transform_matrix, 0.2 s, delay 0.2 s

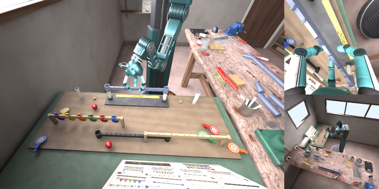R 380 -373 118, 20 -5 -98, -19 98 -9, 44, tips 0 -32 152, 23 13 151, -28 16 153. Base. Camera 913 -494 612, -68 21 -71, 29 96 1
matrix: -0.962 -0.185 0.199 0.380 -0.199 0.979 -0.049 -0.373 -0.186 -0.086 -0.979 0.118; gripper: 0.044; thumb: 0.000 -0.032 0.152; index: 0.023 0.013 0.151; middle: -0.028 0.016 0.153
base: 0.000 0.000 0.000

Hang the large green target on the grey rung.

matrix: -0.962 -0.185 0.199 0.380 -0.199 0.979 -0.049 -0.373 -0.186 -0.086 -0.979 0.123; gripper: 0.043; thumb: 0.000 -0.029 0.152; index: 0.025 0.014 0.153; middle: -0.024 0.014 0.153
